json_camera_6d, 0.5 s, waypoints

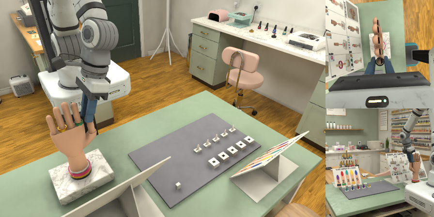R -214 18 628, -27 88 39, -59 -47 66, 24. Base. Camera 1478, 0 -81 -58
{"arm": {"position": [-0.214, 0.018, 0.628], "rotation": [-0.762, 0.047, -0.646, -0.587, -0.472, 0.658], "gripper": 0.024}, "base": [0.000, 0.000, 0.000]}

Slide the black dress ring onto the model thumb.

{"arm": {"position": [-0.214, 0.025, 0.633], "rotation": [-0.762, 0.055, -0.645, -0.589, -0.472, 0.656], "gripper": 0.000}, "base": [0.000, 0.000, -0.001]}
